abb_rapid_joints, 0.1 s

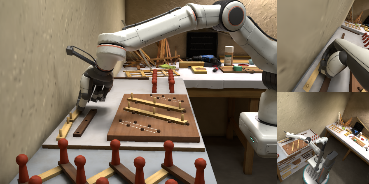R joints -25 44 64 -68 82 104, 813 170 20, 37 6 -93, 17 -98 0, 0, tips 24 53 154, 27 78 156, 9 62 101, -14 57 90, -30 56 82. Torso joints 401. Base. Camera 543 1243 363, 5 -97 -25, -100 -5 -1
MoveAbsJ [-24.6,43.6,63.8,-68.3,82.1,103.8], vmax, fine, tool0;
g_MoveTo 0.0;
Set_thumb [24.4,53.5,153.6];
Set_index [26.5,78.1,155.9];
Set_middle [9.0,61.5,101.5];
Set_ring [-13.9,57.0,90.3];
Set_little [-30.0,55.7,81.5];
Set_torso [401.5];
Set_base [0.0,0.0,0.0];

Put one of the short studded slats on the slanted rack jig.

MoveAbsJ [-24.6,43.4,63.6,-68.3,82.4,103.4], vmax, fine, tool0;
Set_thumb [25.4,58.6,151.5];
Set_index [27.3,73.6,153.9];
Set_middle [9.0,61.6,97.0];
Set_ring [-13.9,57.1,86.3];
Set_little [-29.3,56.7,78.9];
Set_base [-0.1,0.0,0.0];
